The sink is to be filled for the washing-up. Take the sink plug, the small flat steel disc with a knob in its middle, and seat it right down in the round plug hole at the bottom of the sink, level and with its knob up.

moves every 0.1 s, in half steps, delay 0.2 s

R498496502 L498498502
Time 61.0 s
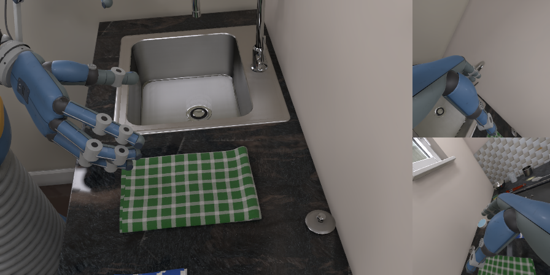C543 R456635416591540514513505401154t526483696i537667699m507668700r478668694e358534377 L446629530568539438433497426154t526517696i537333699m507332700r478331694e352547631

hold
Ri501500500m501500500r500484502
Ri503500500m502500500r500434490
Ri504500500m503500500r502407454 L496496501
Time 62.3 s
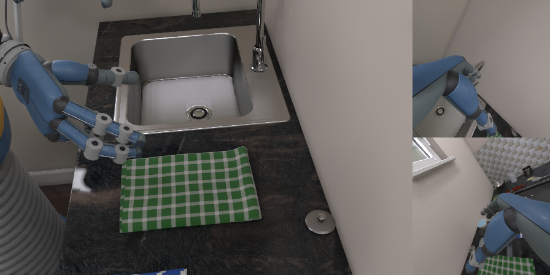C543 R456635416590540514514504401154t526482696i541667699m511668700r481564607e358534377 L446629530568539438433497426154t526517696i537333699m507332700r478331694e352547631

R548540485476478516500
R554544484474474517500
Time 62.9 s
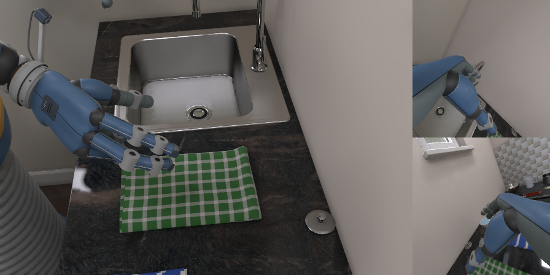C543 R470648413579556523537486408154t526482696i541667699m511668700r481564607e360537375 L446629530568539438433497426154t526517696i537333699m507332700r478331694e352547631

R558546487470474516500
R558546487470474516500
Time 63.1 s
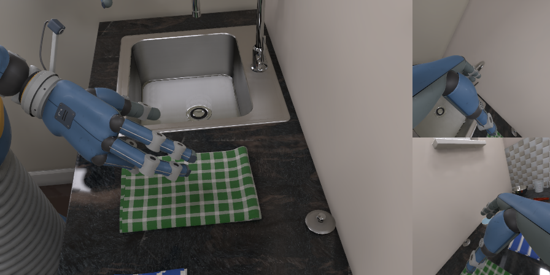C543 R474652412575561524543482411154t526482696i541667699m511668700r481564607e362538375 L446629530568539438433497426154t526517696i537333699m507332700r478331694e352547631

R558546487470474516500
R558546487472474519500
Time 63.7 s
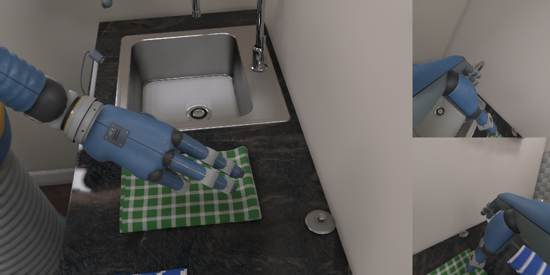C543 R491668408555580523570471435154t526482696i541667699m511668700r481564607e370541382 L446629530568539438433498426154t526517696i537333699m507332700r478331694e352547631

R559546492470474516500
R559546492471474514500
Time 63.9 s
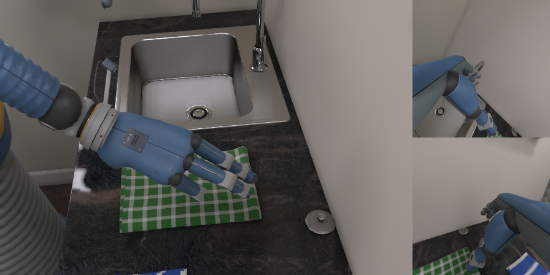C543 R496673407548585520577470444154t526482696i541667699m511668700r481564607e374542385 L446629530568539438433498426154t526517696i537333699m507332700r478331694e352547631

R559546492471474514500
R559548492471474514500
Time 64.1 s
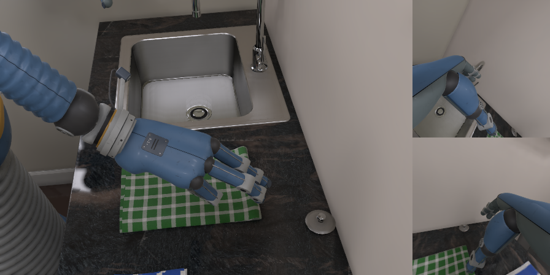C543 R501678405542589516583470453154t526482696i541667699m511668700r481564607e378545389 L446629530568539438433498426154t526517696i537333699m507332700r478331694e352547631

R559548492471474514500
R558548493471474514500
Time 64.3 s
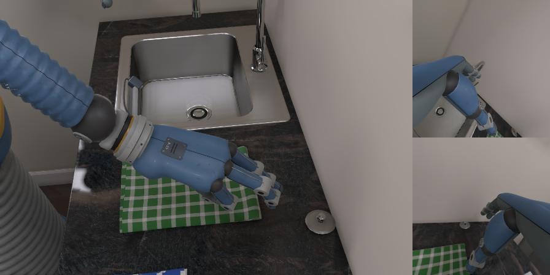C543 R507683404535593512589471464154t526482696i541667699m511668700r481564607e383548393 L446629530568539438433498426154t526517696i537333699m507332700r478331694e352547631

R554542495473476513500
R546536495478480510500
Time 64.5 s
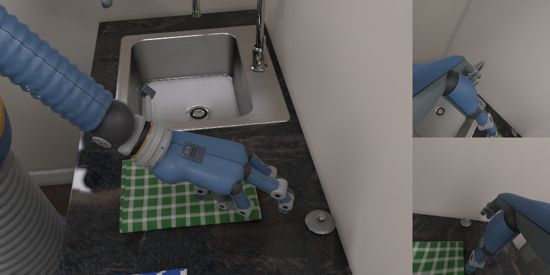C543 R510687403530595508592473471154t526482696i541667699m511668700r481564607e388552398 L446629530568539438433498426154t526517696i537333699m507332700r478331694e352547631

R533526497482486507500
R520516500487490502500
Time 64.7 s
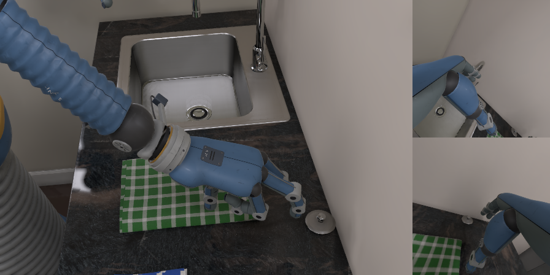C543 R515691402525597503595476481154t526482696i541667699m511668700r481564607e392556401 L446629530568539438433498426154t526517696i537333699m507332700r478331694e352547631

R510506502
R502500502496498497500
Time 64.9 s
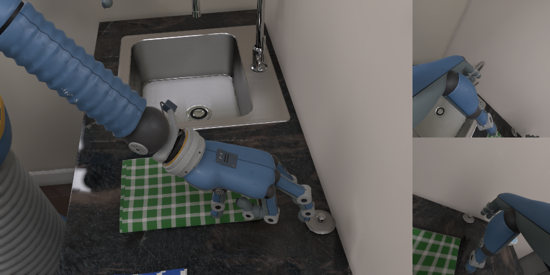C543 R518694401522598499597479486154t526482696i541667699m511668700r481564607e394558403 L446629530568539438433497426154t526517696i537333699m507332700r478331694e352547631

hold
hold
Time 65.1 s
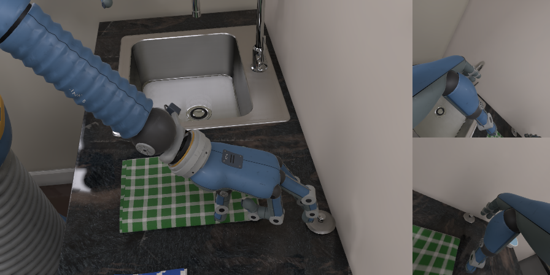C543 R519695401522598497597478489154t526482696i541667699m511668700r481564607e395559404 L446629530568539438433497426154t526517696i537333699m507332700r478331694e352547631

hold
hold
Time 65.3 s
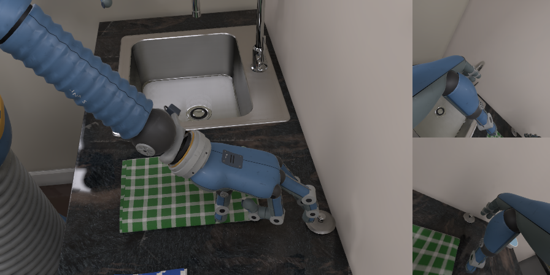C543 R519695401522597497597477489154t526482696i541667699m511668700r481564607e395559404 L446629530568539438433497426154t526517696i537333699m507332700r478331694e352547631

hold
R498492502
R496490501
hold
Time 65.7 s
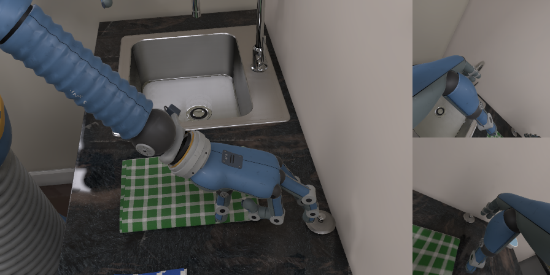C543 R519695401523597497597477489154t526482696i541667699m511668700r481564607e395559404 L446629530568539438433497426154t526517696i537333699m507332700r478331694e352547631

hold
hold
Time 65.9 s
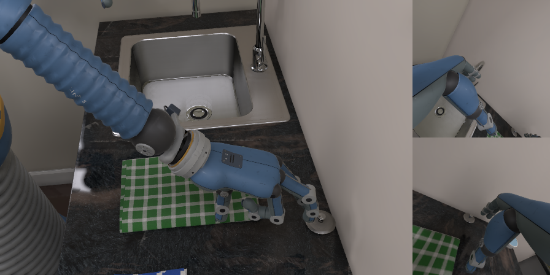C543 R519694401523597497597477489154t526482696i541667699m511668700r481564607e394558404 L446629530568539438433497426154t526517696i537333699m507332700r478331694e352547631

R509502508499500504500
R523506517500500510500
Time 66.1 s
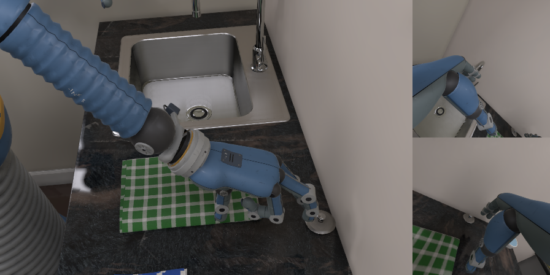C543 R519694401523597497597477489154t526482696i541667699m511668700r481564607e394558404 L446629530568539438433497426154t526517696i537333699m507332700r478331694e352547631

R546514534502500521500
R562518545503500527500
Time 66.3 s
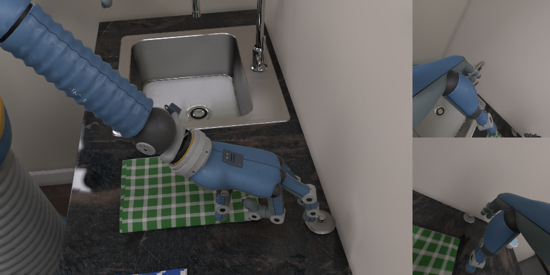C543 R521695402520598498597480489154t526482696i541667699m511668700r481564607e396560406 L446629530568539438433498426154t526517696i537333699m507332700r478331694e352547631

R565526550501500525500
R554530546500500518500
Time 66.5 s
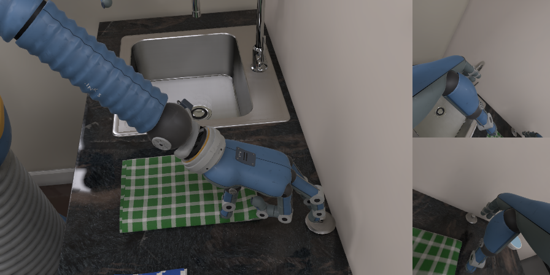C543 R527698407508600500599492489154t526482696i541667699m511668700r481564607e400565413 L446629530568539438433498426154t526517696i537333699m507332700r478331694e352547631

R531534531498502508500
R509532514
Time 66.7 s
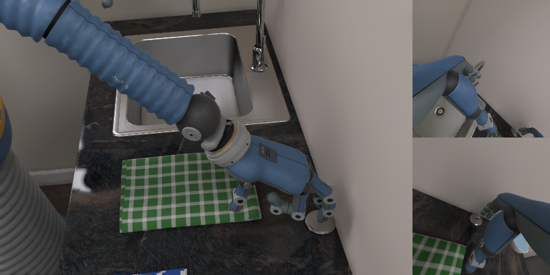C543 R532702411501600500599499489154t526482696i541667699m511668700r481564607e405574420 L447629530568539438433497426154t526517696i537333699m507332700r478331694e352547631

R497528504
R496520499499500496500 L496496499
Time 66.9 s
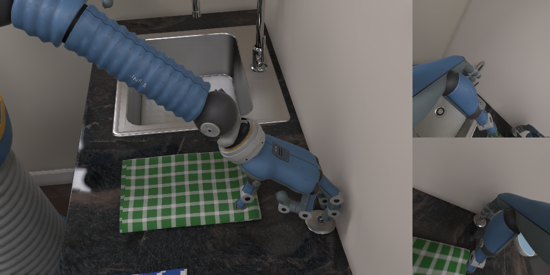C543 R532705412500600500599500488154t526482696i541667699m511668700r481564607e407578423 L446629530568539438433497426154t526517696i537333699m507332700r478331694e352547631

R498512500
hold
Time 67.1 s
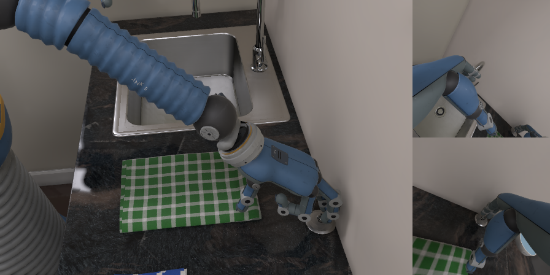C543 R532707412501600499599499488154t526482696i541667699m511668700r481564607e407579423 L446629530568539438433498426154t526517696i537333699m507332700r478331694e352547631

hold
Ri501500500
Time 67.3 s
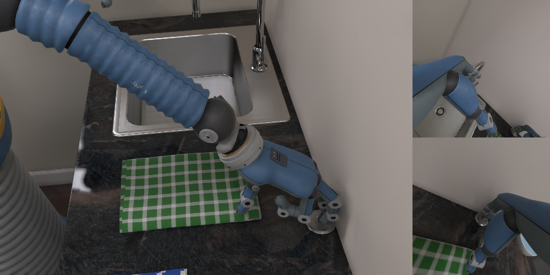C543 R533707412502600499599498488154t526482696i541667698m511668700r481564607e407580423 L446629530568539438433497426154t526517696i537333699m507332700r478331694e352547631

hold
R494498501
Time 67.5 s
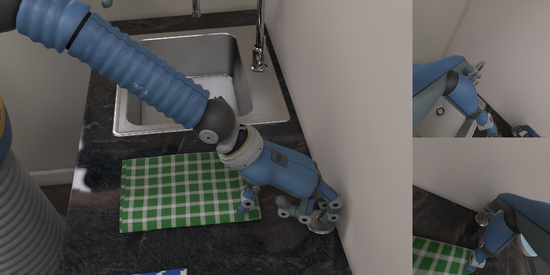C543 R533707412502600499599498488154t526482696i542668698m511668700r481564607e407580423 L446629530568539438433497426154t526517696i537333699m507332700r478331694e352547631

R487498502
R481498502m501500500
R475498503i499499500m501499500
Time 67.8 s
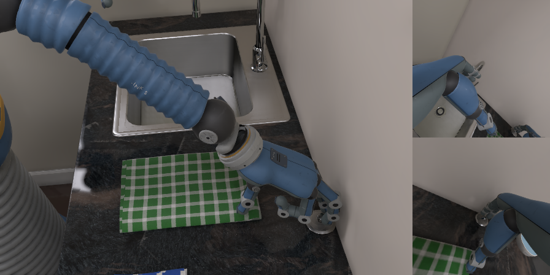C543 R533707412502600499599498488154t526482696i542668698m511668699r481564607e407579423 L446629530568539438433497426154t526517696i537333699m507332700r478331694e352547631

R471496502
R471496502
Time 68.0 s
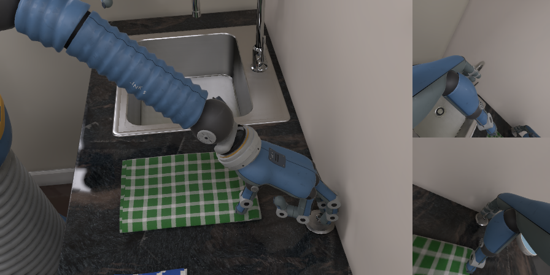C543 R531707412502600499599498488154t526482696i542668698m511669699r481564607e406577423 L446629530568539438433497426154t526517696i537333699m507332700r478331694e352547631

R475496501i499499500
Ri499497501m500499500
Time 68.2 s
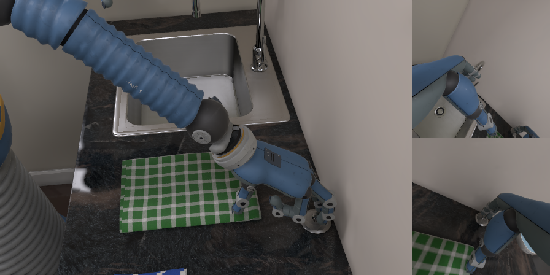C543 R529707412503600499599497488154t526482696i542668698m511669699r481564607e406575423 L446629530568539438433497426154t526517696i537333699m507332700r478331694e352547631

Ri499495501
Ri499493502
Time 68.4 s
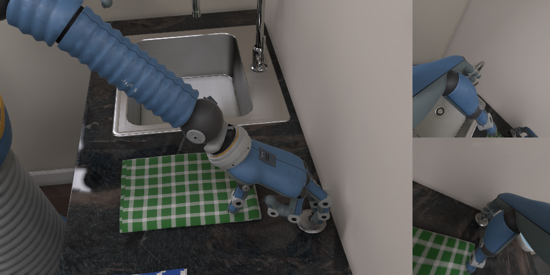C543 R527707412502600499599497488154t526482696i542667698m511668699r481564607e405574423 L446629530568539438433497426154t526517696i537333699m507332700r478331694e352547631

Ri499492502
R496498501i499492502
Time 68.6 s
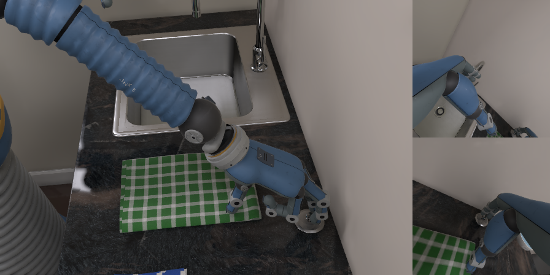C543 R527707412502600499599498488154t526482696i541664699m511668699r481564607e405574423 L446629530568539438433497426154t526517696i537333699m507332700r478331694e352547631

Ri499491503
Ri499491503
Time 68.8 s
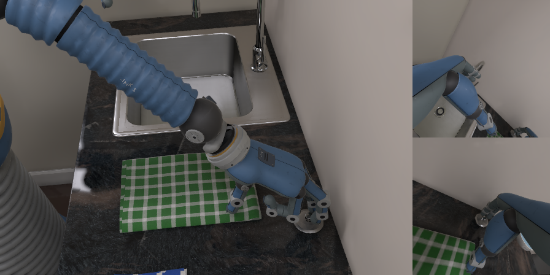C543 R527707412502600499599498488154t526482696i541663699m511668699r481564607e405574423 L446629530568539438433497426154t526517696i537333699m507332700r478331694e352547631

R500494500i499491502
R507490497i499490502
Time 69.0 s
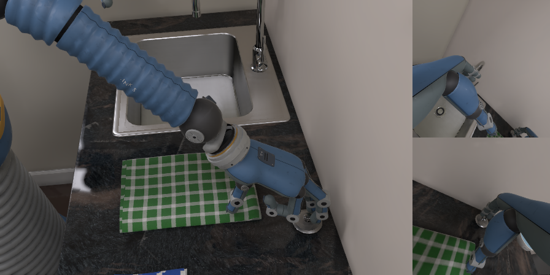C543 R527707413502600499599498488154t526482696i541660700m511668699r481564607e405574423 L446629530568539438433497426154t526517696i537333699m507332700r478331694e352547631

R511492496i500495501
R511502498i500499500
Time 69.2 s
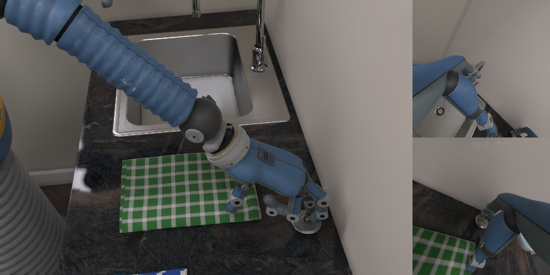C543 R527707413502600499599498488152t526482696i540653702m511668699r481564607e405574423 L446629530568539438433497426154t526517696i537333699m507332700r478331694e352547631

R506514499i501511498
R502518500i501514497
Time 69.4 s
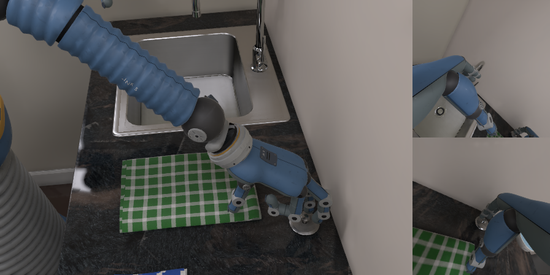C543 R528707412501600499599499488151t526482696i540650703m511668699r481564607e406576423 L446629530568539438433497426154t526517696i537333699m507332700r478331694e352547631

R500512500500500498500i501513496
hold
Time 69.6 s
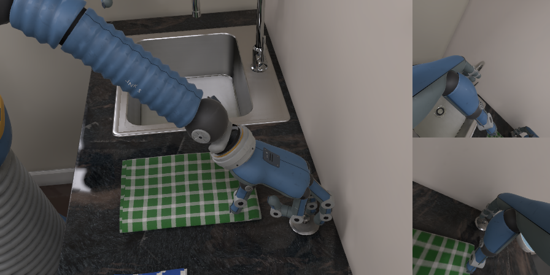C543 R529709412501600499599499488154t526482696i541658701m511668699r481564607e407578423 L446629530568539438433497426154t526517696i537333699m507332700r478331694e352547631

R496498499i501504499
Ri501506498
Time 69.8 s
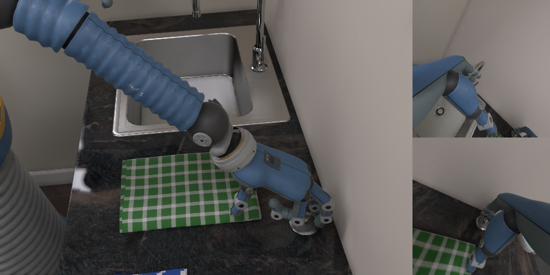C543 R529710412501600499599499488154t527482696i541661700m511668699r481564607e407578422 L446629530568539438433497426154t526517696i537333699m507332700r478331694e352547631

hold
hold
